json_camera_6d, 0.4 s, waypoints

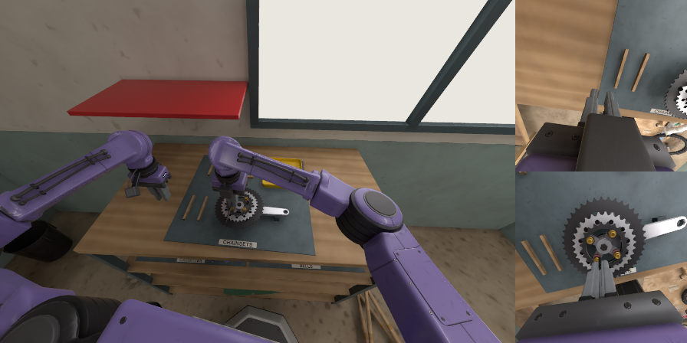R -81 99 571, 0 70 72, 98 14 -13, 4. L -320 82 583, 0 70 72, 100 6 -6, 16. Base. Head 13 46. Camera 598, 0 -70 -72
{"right": {"position": [-0.081, 0.099, 0.571], "rotation": [0.187, -0.704, 0.685, 0.982, 0.137, -0.128], "gripper": 0.004}, "left": {"position": [-0.320, 0.082, 0.583], "rotation": [0.087, -0.713, 0.695, 0.996, 0.064, -0.059], "gripper": 0.016}, "base": [0.000, 0.000, 0.000], "head": [0.220, 0.800]}

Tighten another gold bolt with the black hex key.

{"right": {"position": [-0.081, 0.101, 0.571], "rotation": [-0.726, -0.499, 0.474, 0.688, -0.520, 0.506], "gripper": 0.000}, "left": {"position": [-0.321, 0.081, 0.583], "rotation": [0.087, -0.714, 0.695, 0.996, 0.063, -0.059], "gripper": 0.016}, "base": [0.000, 0.000, 0.000], "head": [0.218, 0.801]}
